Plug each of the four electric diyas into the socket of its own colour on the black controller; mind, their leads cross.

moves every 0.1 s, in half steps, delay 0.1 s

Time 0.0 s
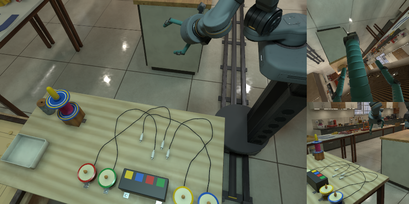C556 R519638432463564567414504450128e580548406

hold
B500504500
B500515500
B499529500
B499543499
B499553499
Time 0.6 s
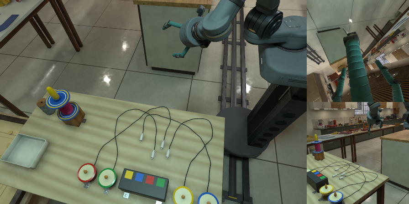C556 R518638425463564567414503449128e579548400

B499560499
B499561499
B499559499
B499553499
B499543500
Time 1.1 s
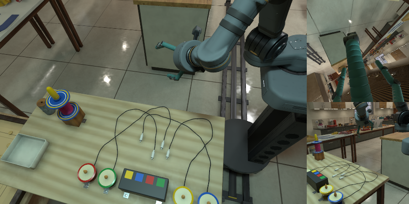C556 R510638393463564568414504450128e571548370

B499531500
B500517500
hold
hold
hold
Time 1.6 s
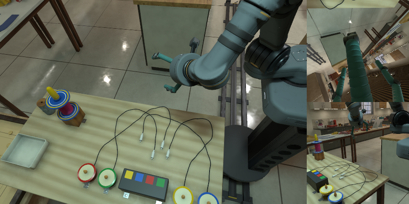C556 R507638382464564568413504450128e568548356

hold
hold
hold
hold
hold
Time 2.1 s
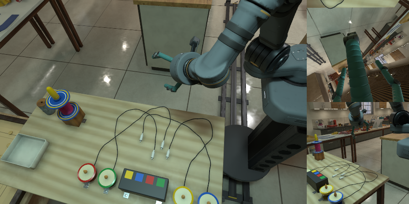C556 R507638383464564568414504450128e568548357

hold
R500504497493510500460
R501508496487520498460
R501512496484526498460
R502516494484526498460
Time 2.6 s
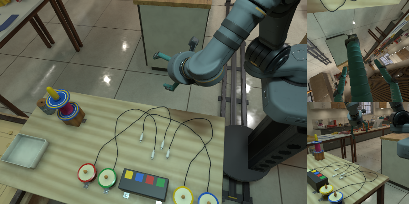C556 R507639382471569567409502458116e567549357

R502518491484526498460
R502520491484526498460
R500522490482526497460
R498526489482526497460
R500528487481526498460
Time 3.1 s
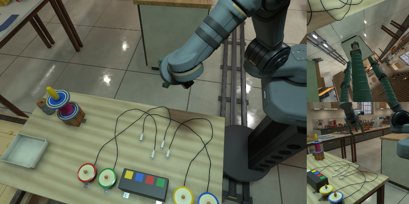C556 R508644380489579560402500482071e560552357

R499530484483526500460
R499532484483528500462
R498534483482528497500
R498536483480528497500
R499536482480528497500
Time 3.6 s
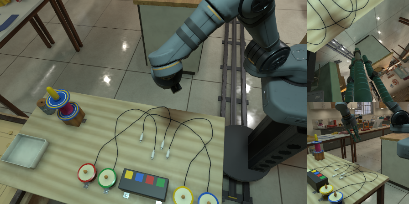C556 R507653376505588548400501508026e551556358

R499536482481530498500
R497536480481530498500
R497536480480530497500
R497536480478530499500
R496536482478532499500
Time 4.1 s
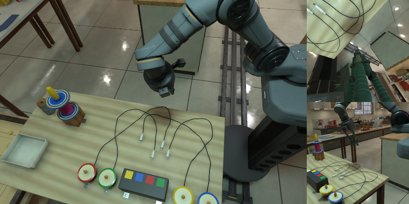C556 R507664370519595526408508537020e542563363

R497534480480532497500
R497534480480532497500
R497536480478532499500
R497536480478532499500
R497534480478532499500
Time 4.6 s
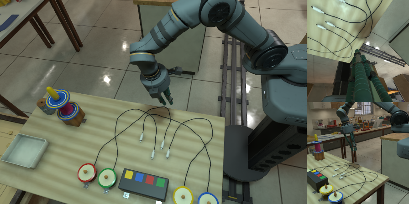C556 R506672365525597504421518559020e536568369

R496534479480532497500
R494534481480530497500
R496534479478530499500
R497534480478532499500
R497532480480532497500
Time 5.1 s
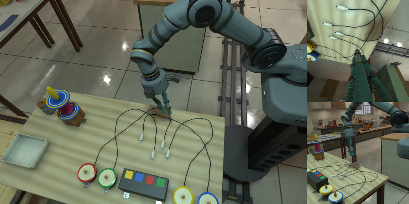C556 R505682360525594478441533574020e532573376

R496534479481530498500
R494534481481530498500
R494532481481530498500
R494532481481530498500
R494530481481530498500
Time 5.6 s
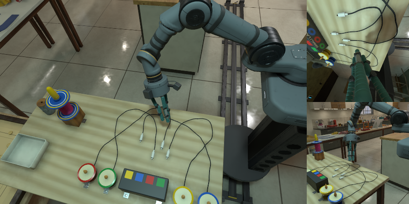C556 R504691354519588456464548580020e528579384

R496528482481528498500
R495526484481528498500
R495524486483528500500
R495522486483528500500
R495518486484526498500
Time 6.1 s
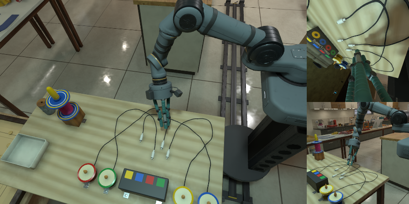C556 R503698350506579439486562578020e525587391

R496516489484526498500
R496514489484526498500
R494512491484526498500
R496510492484524498500
R496508495484524498500
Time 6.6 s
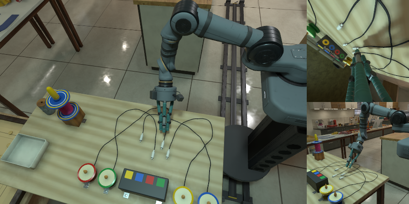C556 R502702347492569428506573568020e523594396

R498504496490516500500
hold
R500500500
hold
hold
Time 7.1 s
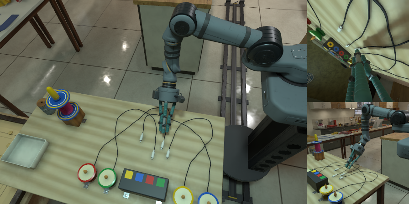C556 R501703346485564425512577563020e523598399

hold
R499508479500504500500
R496516459500508500500
R496528452500510500500
R496534462500510500500
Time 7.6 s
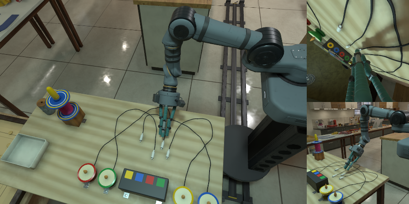C556 R501705341482564425514577562020e522599396

R498532476
R497526488
R498516496500502500500
R500508500500502500480
R500508500
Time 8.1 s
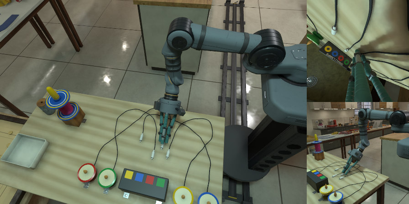C556 R500711336479564426517577561020e520606391

R501510498
hold
hold
hold
hold
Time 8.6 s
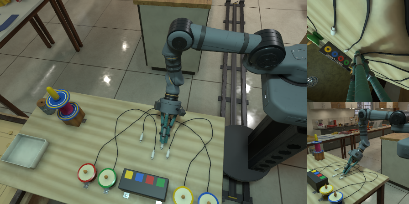C556 R500712336479564426517577561009e520606391

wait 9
R498488493
R494470485503498500500
R485456466
R481454446500498500500
R473470427
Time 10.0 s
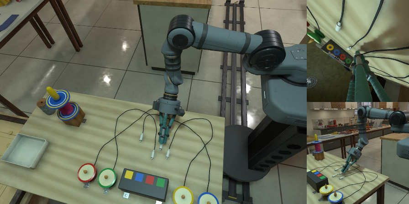C556 R498705331480565426517576562009e520598383

R470488417
R472500421500498500500
R480506434
R486506452499500502500
R491506466
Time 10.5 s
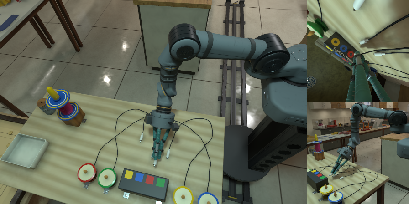C556 R492703313482565426516576563009e520598369

R496502482
hold
R499500502
R499500502
hold
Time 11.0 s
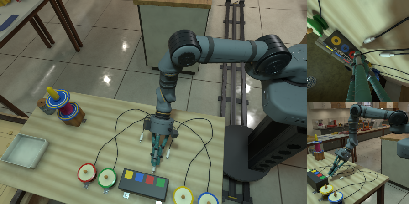C556 R491704308481564426516577562009e520600365

hold
hold
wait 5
R498500493
R496498489
R496498485
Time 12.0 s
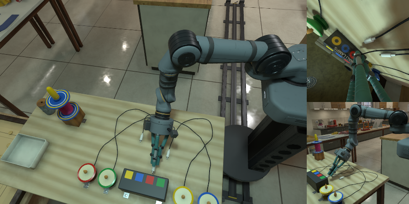C556 R490704308481564426516577562009e520600364

R496498485
R498500483
R498500483
R498498476
R495498466
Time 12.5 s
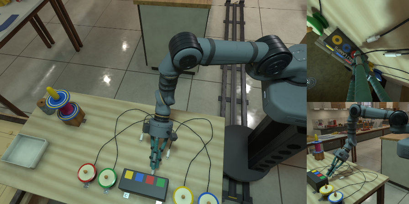C556 R490704305481565426516576563009e520599362

R494498458
R493498452
R495498456
R495498456
hold
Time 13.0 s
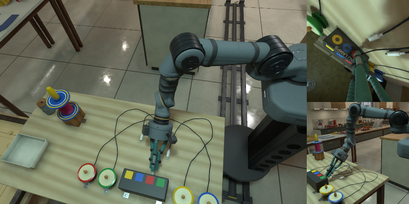C556 R489704303481567428517575564009e521599358

hold
R496498472
R498498486
R498500496
R499500502
R499500502
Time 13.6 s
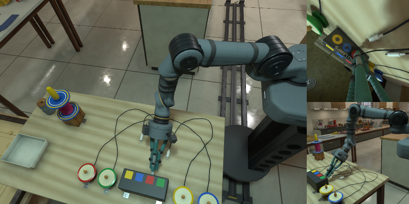C556 R489704303481565426516576563009e520599360

hold
hold
hold
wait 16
R499500504500500500510
hold
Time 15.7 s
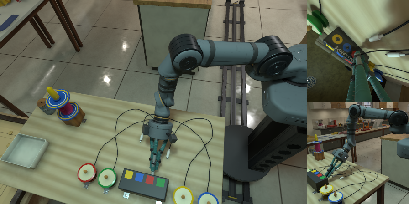C556 R489704303481564426516577562009e520600361

hold
hold
R501500498
hold
R503494502
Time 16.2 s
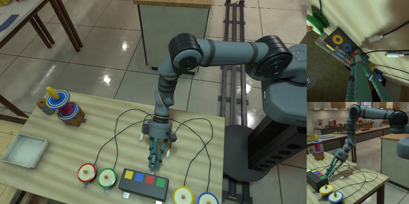C556 R489704304481564426516577562019e520600361

R504482511
R509472527500502500500
R522470544
R533476560500502500500
R542486574500502500500
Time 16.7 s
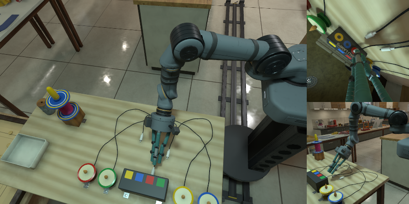C556 R493698311480564426516577562019e521594365

R548496582
R551508581498502499500
R549518575
R541526561501502498500
R532530544501502498500
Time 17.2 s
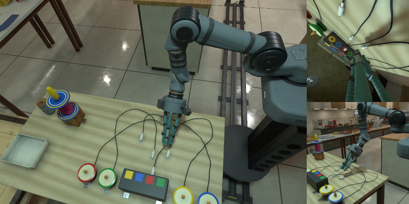C556 R505699331478564426518577561019e522593384

R520532523
R510526507
hold
R500502500
hold
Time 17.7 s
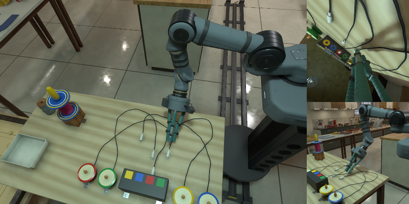C556 R509705336478564427519577561019e521599391

hold
R496502485500500500494
R493504470
R493508460
R492510461
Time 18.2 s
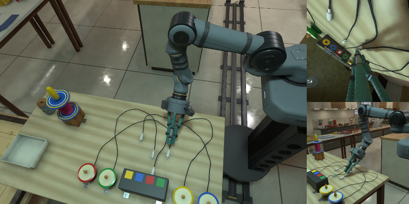C556 R508706332478564427519577562013e521599388

R493514470500498500500
R496520482
R497520490
R498518493
R500516497
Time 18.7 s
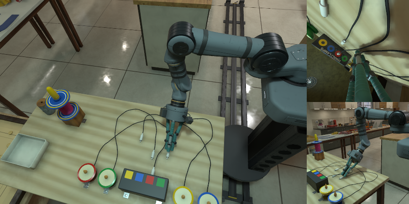C556 R507710326479564426518577562013e519603381

R498514499500500500486
R500508500
R500506500
hold
hold
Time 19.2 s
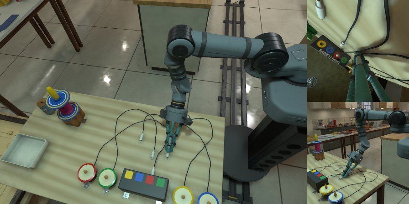C556 R506712325478564426518577561009e519606381

hold
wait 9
R501502498
R496484499
R487464500
R462450504
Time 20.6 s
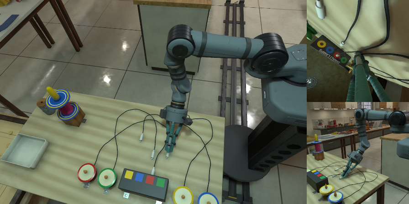C556 R506710325479564426518577562009e519602380

R438448506500498500500
R414458505500496500500
R401472498
R400490487499498502500
R405504473
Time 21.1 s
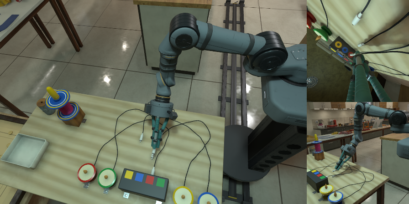C556 R488700326481565426517576563009e521596380

R422516461499500502500
R441520453
R465518453
R482512464
R494506478500500500500
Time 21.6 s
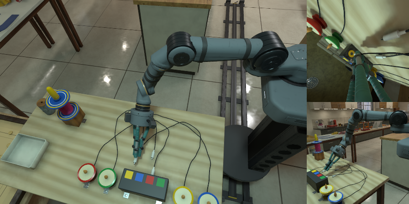C556 R470703316482564426515577563009e518608372

R498502493500500500500
hold
hold
hold
hold
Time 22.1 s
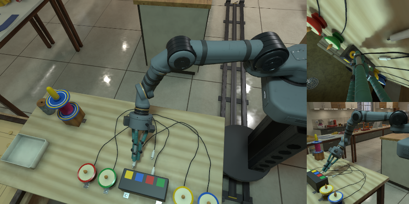C556 R469704314482564426515577562009e518609370

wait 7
R498500493
R497500488500498500500
R496500485
R496500485
R498500483
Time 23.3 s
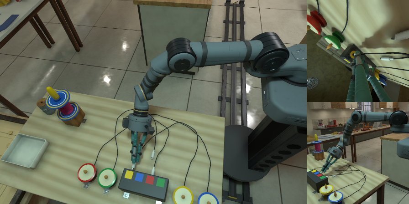C556 R469704311482564426515577563009e518610369

R498500483
R497500480
R498498473
R497498468
R498500463
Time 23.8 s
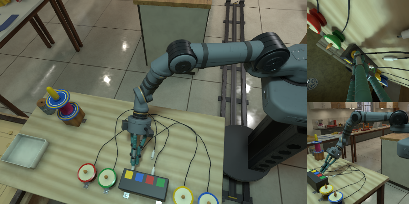C556 R468704309482565426515576563009e518610367

R497498460
R497498455
R496498452
R496498449
hold
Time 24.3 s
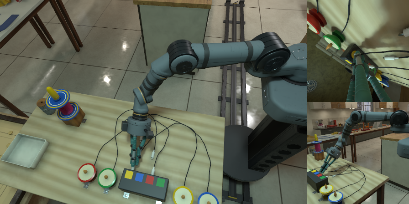C556 R468704308482567428516575565009e518610365

R496500452
R497500468
R498500483
R499500494
R499500502
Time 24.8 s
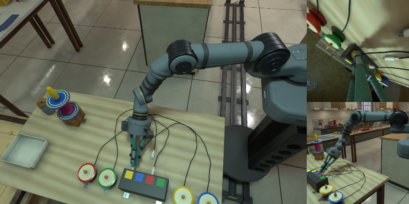C556 R468704308482566427515575564009e518610366

R499500502
hold
hold
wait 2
R498500506
R497500508
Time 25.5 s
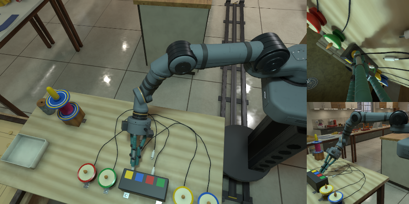C556 R468704308483564425515577563009e518611367

hold
hold
hold
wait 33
R500500500500500500500
hold
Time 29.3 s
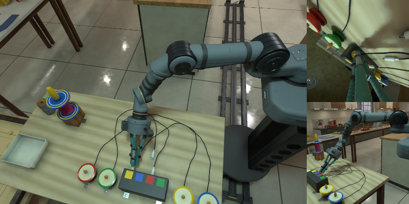C556 R468704308483564425515577562009e518611367

hold
hold
R499500502500500500511
hold
hold
hold
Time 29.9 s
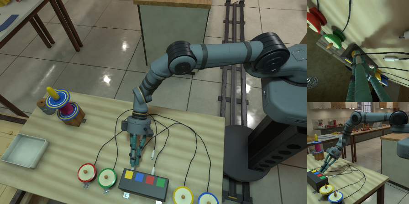C556 R468704309483564425515577562015e518611367

R502498501
R506486512
R511474528
R525468547
R543472563500498500500
